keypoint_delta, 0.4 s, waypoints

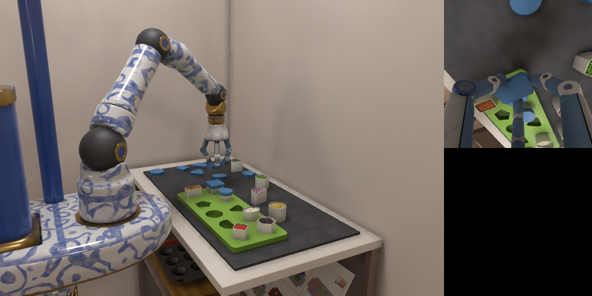R -19 425 1337, 1 100 1, 89 0 -46, 40, tips 0 -28 146, 24 14 146, -25 15 146. Base. Camera 542, 0 27 96, 100 0 0

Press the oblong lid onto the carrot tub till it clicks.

R428492403515501493485501499t500508498i493496497m509495497 B500500500
